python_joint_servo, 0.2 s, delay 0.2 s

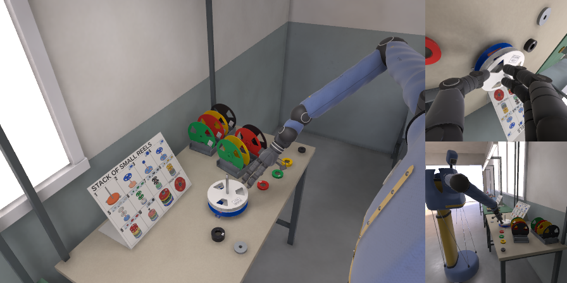R joints 84 75 -120 122 -19 -7 35, 627 -300 107, 39 54 -74, -8 82 56, 25, tips 0 -24 177, 15 23 178, -15 22 178. Torso joints 841. Base. Camera 208 611 1040, 45 -68 -58, -85 -52 -4
arm.servo_j([1.466, 1.307, -2.087, 2.128, -0.329, -0.114, 0.614])
arm.gripper.move(0.025)
arm.move_thumb(0.000, -0.024, 0.177)
arm.move_index(0.015, 0.023, 0.178)
arm.move_middle(-0.015, 0.022, 0.178)
torso.move(0.841)
base.move(0.000, 0.000, 0.000)

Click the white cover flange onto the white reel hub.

arm.servo_j([1.580, 1.108, -2.097, 2.151, -0.574, -0.313, 0.458])
arm.move_index(0.015, 0.022, 0.179)
arm.move_middle(-0.015, 0.023, 0.178)
torso.move(0.840)
